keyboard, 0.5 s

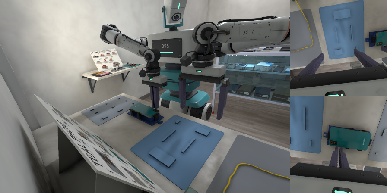R 20 344 653, -1 100 -1, -71 0 71, 7. L 176 271 452, 0 100 0, -71 0 71, 128. Base. Camera 393, -4 40 92, 99 10 0

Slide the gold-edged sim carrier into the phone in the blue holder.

R> a56 r36 w47 z63
